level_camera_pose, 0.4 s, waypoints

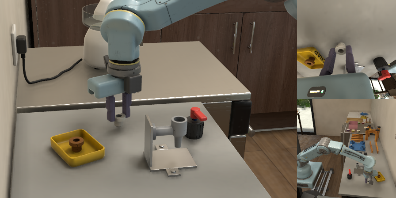R -41 457 957, 0 100 -1, 81 0 58, 27. Camera 495, 1 41 91, 100 -3 0
R490614489500600499581500558027

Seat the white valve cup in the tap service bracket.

R509594469500600500564500577023
